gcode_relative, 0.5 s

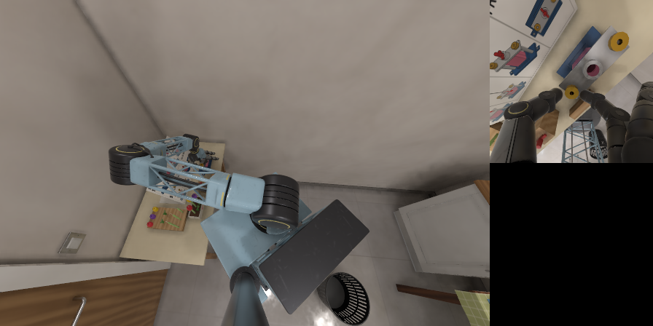R 686 79 117, -1 0 -100, -6 -100 0, 31, tips 0 -28 176, 30 123 159, 0 26 178, -30 125 157. Base. Camera -5 165 1187, 41 -29 -86, -58 -82 0

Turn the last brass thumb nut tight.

G91 G1 X0.4 Y-0.3 Z-4.5 A0.1 B-0.1 C10.6 S31.5
